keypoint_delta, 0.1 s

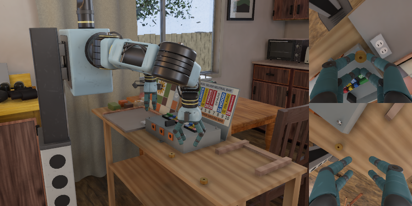R 124 402 940, 1 100 2, 93 0 -36, 37, tips 19 -26 131, 19 27 131, -19 26 131, -19 -26 131. L -23 378 1307, 0 100 0, 10 0 99, 20, tips 19 18 131, 19 -18 130, -19 -7 127, -19 6 127. Base. Camera 497, 0 26 96, 100 2 0

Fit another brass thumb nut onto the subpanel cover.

R518524417492500487507499509t500500500i500500500m500500500r500499500 L507517495491499484510499515t500491497i499515494m500502499r500498499
